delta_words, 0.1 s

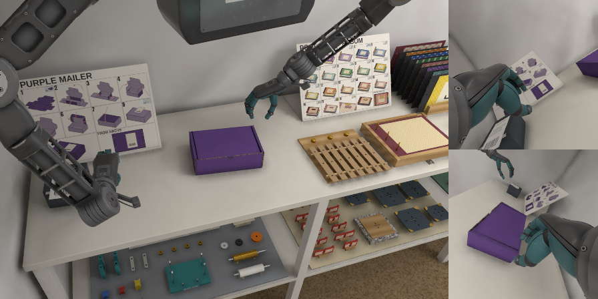R 146 780 1072, -15 98 -11, -98 -16 -11, 41, tips 15 19 124, 21 75 126, 4 75 125, -12 76 122. L -291 767 769, -11 77 63, 13 64 -76, 37, tips 15 -21 124, 21 -73 126, 4 -73 126, -12 -74 122. Base. Camera 908, 2 66 75, 100 -3 0

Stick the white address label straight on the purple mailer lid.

R right 0 close 1t500500500i500500500m500500500 L left 53 near 24 tipaway 2 ccw 1 tipleft 1 open 1t500500500i500500499m500500500r500499500 B500500500
